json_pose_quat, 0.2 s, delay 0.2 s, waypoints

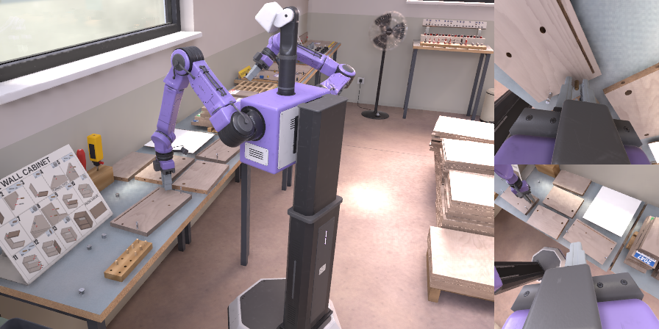R 459 -270 1176, 32 60 -73, 88 -47 0, 0. L 410 288 839, 0 0 -100, 92 -38 0, 19. Base. Camera -860 1262 1663, 59 -69 -42, -75 -66 1
{"right": {"position": [0.459, -0.270, 1.176], "rotation": [0.188, -0.797, -0.479, -0.316], "gripper": 0.000}, "left": {"position": [0.410, 0.288, 0.839], "rotation": [0.001, 0.831, 0.556, 0.000], "gripper": 0.019}, "base": [0.000, 0.000, 0.000]}

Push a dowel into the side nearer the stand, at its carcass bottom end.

{"left": {"position": [0.410, 0.288, 0.854], "rotation": [0.001, 0.834, 0.552, -0.001]}, "base": [0.000, 0.000, 0.001]}
